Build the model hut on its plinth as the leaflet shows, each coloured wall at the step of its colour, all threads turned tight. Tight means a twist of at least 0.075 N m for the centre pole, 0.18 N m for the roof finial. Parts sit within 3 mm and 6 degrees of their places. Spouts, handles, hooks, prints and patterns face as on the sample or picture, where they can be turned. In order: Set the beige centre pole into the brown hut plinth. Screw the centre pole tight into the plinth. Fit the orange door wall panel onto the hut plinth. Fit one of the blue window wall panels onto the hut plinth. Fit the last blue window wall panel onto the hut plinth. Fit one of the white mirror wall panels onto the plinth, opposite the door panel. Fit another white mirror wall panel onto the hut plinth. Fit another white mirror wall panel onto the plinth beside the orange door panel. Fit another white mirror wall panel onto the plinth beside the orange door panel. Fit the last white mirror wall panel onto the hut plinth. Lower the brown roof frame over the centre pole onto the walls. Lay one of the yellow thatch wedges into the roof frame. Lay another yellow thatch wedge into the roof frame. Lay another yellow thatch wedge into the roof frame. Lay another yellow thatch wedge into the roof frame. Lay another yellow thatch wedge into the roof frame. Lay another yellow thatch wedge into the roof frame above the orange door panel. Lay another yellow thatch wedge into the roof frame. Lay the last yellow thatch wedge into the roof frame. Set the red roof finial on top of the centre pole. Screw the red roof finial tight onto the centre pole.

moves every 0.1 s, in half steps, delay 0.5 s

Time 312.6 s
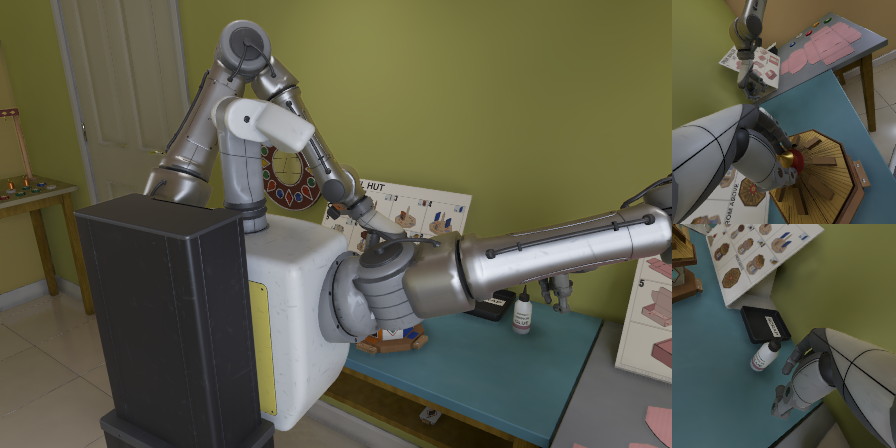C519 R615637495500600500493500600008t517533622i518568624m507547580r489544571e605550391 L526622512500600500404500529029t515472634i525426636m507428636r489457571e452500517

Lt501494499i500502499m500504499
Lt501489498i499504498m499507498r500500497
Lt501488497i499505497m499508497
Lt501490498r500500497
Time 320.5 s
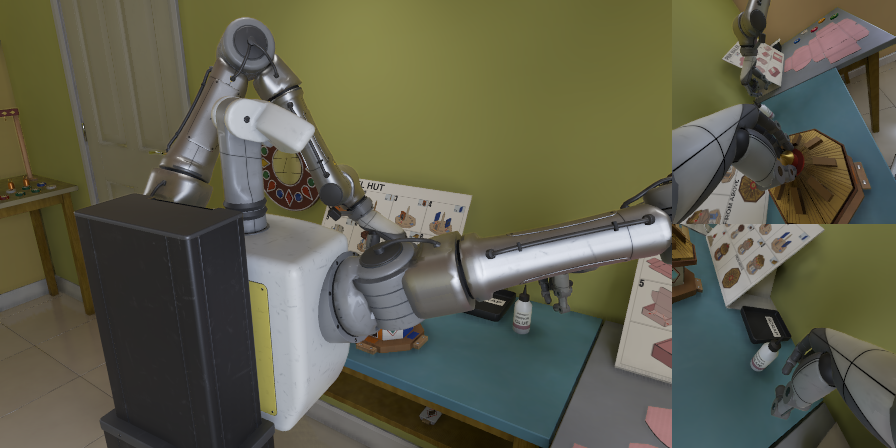C519 R615637496500600500493500600008t517533622i518568624m507547580r489544571e605550391 L526622513500600500403500525019t515469634i526433635m506434636r489456570e454499513

L497502497498558499500t501487496m500507497r500499497e417608678
L496500499498568499500t501485496
L496498501500574500500t501483495r500499498e441684664
L496498501500584500500t501483495e485674612
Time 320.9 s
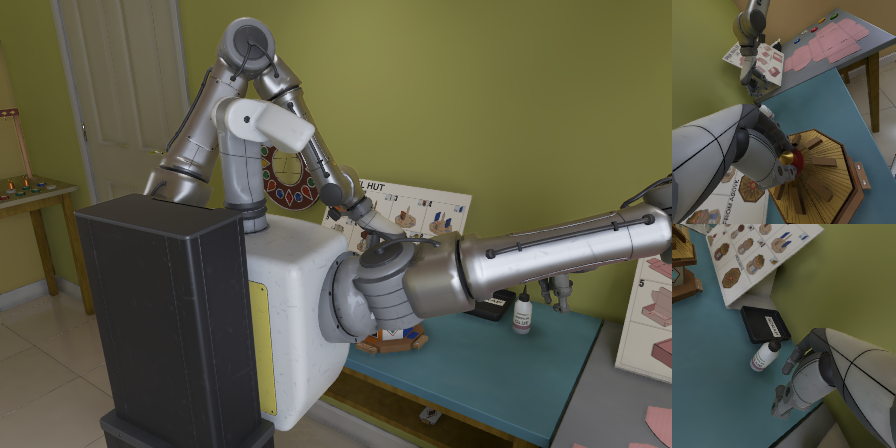C519 R615637496500600500492500600008t517533622i518568624m507547580r489544571e605550391 L526622512500600500404500527018t515469634i525434635m507435636r489456565e454499513

L496498499498598499500t501485496i499505499r500499499e526650569
L496498499496602501500t501486496r500499499
L496498499497604501500t500486496i499506498e578586507
L496500499497604501500t500486496e589558488
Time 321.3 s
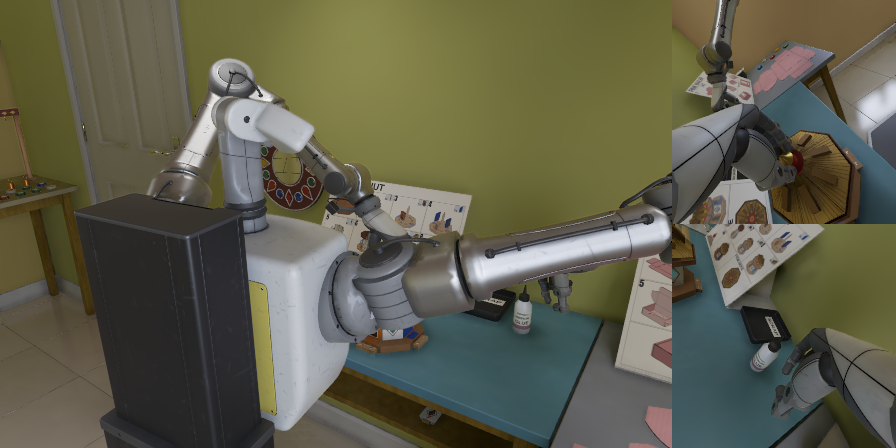C519 R615637496500600500493500600008t517533622i518568624m507547580r489544571e605550391 L526622512499600501424499565018t515469634i525435635m507435635r489455562e439519544

L497498497499604502500t500486496
L496498499499602502500t500486496e588534468
L496498499500602500500t500486496e585512458
L496498499502604501500t500486496e576500455
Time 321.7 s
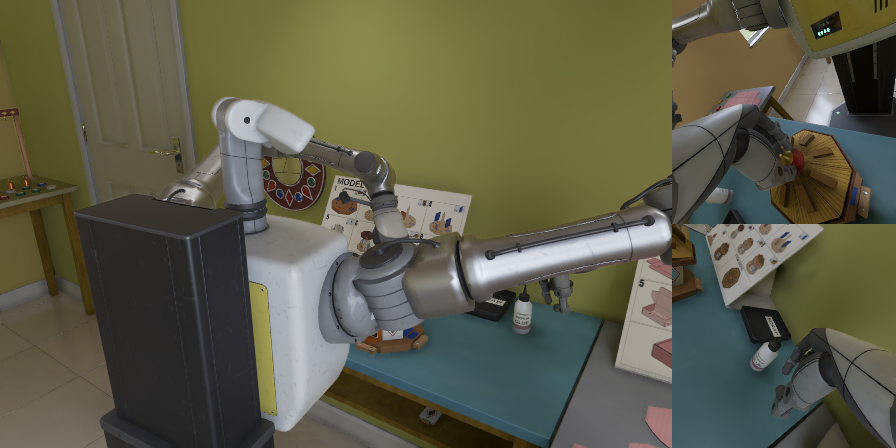C519 R616637495500600500493500600008t517533622i518568624m507547580r489544571e605550391 L526622512500600501476499597018t515468634i525434635m507435636r489454560e442549560

L496498499502604501500t500486496e570492453
L496498499502604501500t500486496e558454444
L496498499502602501500t500486496e548426437
L496498499504602501500t500486496e535436445
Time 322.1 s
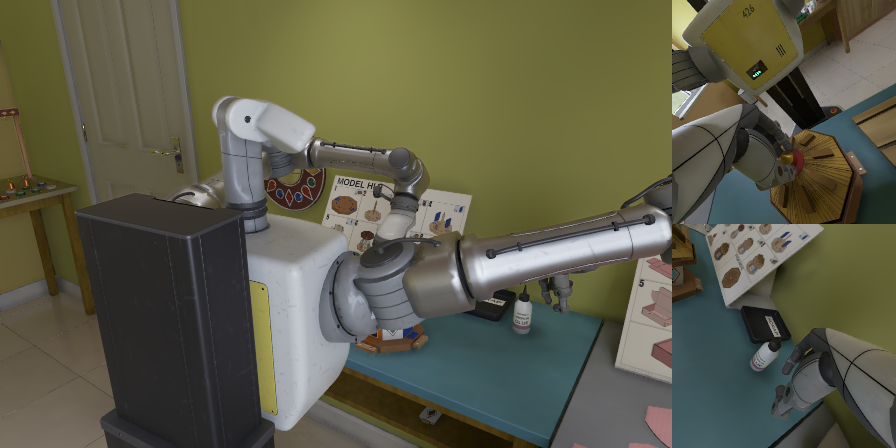C519 R616637496500600500493500600008t517533622i518568624m507547580r489544571e605550391 L526622513501600499557500582018t515468634i525434635m507435636r489454560e460559557

L496498499502598501500t500486496e521452459
L496498501502582501500t500486496
L496498499502558501500t500486496e505492491
L496498499500530500500t500486496
